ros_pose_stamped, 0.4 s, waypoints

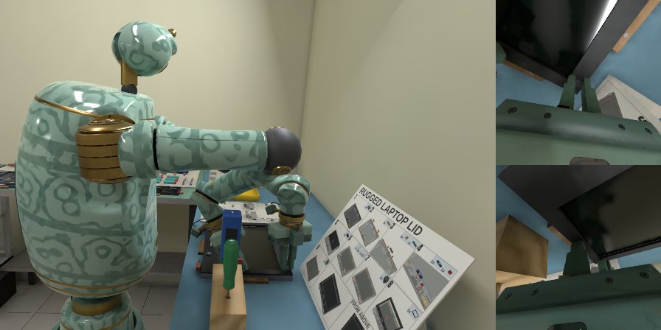R 379 -84 36, 48 -20 -85, 40 92 0, 0. L 502 -86 34, 1 1 -100, 98 17 1, 12. Base. Camera 180 -870 488, 23 95 -21, 97 -22 7
right_pose: {position: {x: 0.3788, y: -0.0844, z: 0.0359}, orientation: {x: 0.196, y: 0.943, z: -0.052, w: 0.265}}
right_gripper: {position: 0.0000}
left_pose: {position: {x: 0.5017, y: -0.0859, z: 0.0344}, orientation: {x: 0.643, y: 0.766, z: 0.006, w: 0.001}}
left_gripper: {position: 0.0124}
base: {forward: 0.0000, left: 0.0000, turn_left: 0.000}

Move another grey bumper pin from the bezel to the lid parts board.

right_pose: {position: {x: 0.3794, y: -0.0846, z: 0.0228}, orientation: {x: 0.195, y: 0.946, z: -0.050, w: 0.255}}
left_pose: {position: {x: 0.5021, y: -0.0859, z: 0.0502}, orientation: {x: 0.643, y: 0.766, z: 0.004, w: -0.001}}
left_gripper: {position: 0.0004}
base: {forward: -0.0001, left: 0.0001, turn_left: 0.000}
